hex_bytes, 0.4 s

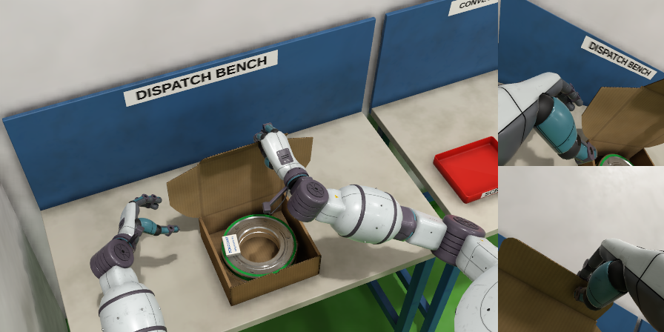R 14 1333 1231, -30 56 77, -21 -83 52, 0, tips 22 48 152, 31 66 155, 6 67 155. L -262 1488 1100, 69 54 48, 55 4 -84, 85, tips 22 -5 153, 30 -110 155, 6 -111 155. Base. Camera 2610, -1 76 65, 100 2 0

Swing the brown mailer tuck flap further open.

7F86BF8304757FE7FAFFF8008008008008008007FA7FD7F38E857473A8699507424A1800800800800800800800800800800800800
